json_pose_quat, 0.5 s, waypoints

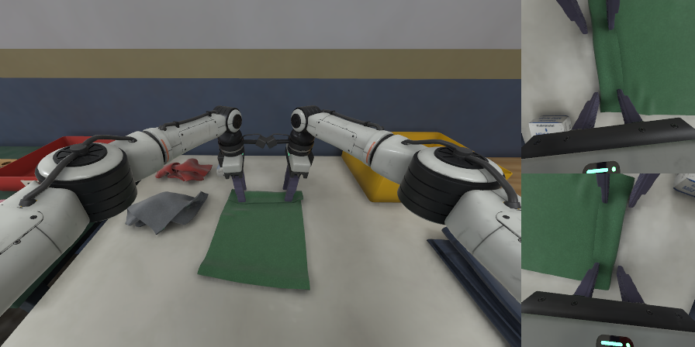R 650 -90 21, 7 9 -99, 100 2 7, 43. L 647 62 21, 7 -9 -99, -100 -2 -7, 43. Base. Head 0 36. Camera 157 0 449, 81 0 -58, 0 -100 0
{"right": {"position": [0.650, -0.090, 0.021], "rotation": [0.007, -0.699, -0.713, -0.058], "gripper": 0.043}, "left": {"position": [0.647, 0.062, 0.021], "rotation": [0.006, 0.710, -0.701, 0.058], "gripper": 0.043}, "base": [0.000, 0.000, 0.000], "head": [0.001, 0.621]}

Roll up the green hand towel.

{"right": {"position": [0.647, -0.090, 0.015], "rotation": [0.018, -0.699, -0.713, -0.048], "gripper": 0.031}, "left": {"position": [0.644, 0.062, 0.015], "rotation": [0.017, 0.711, -0.701, 0.048], "gripper": 0.028}, "head": [0.000, 0.621]}
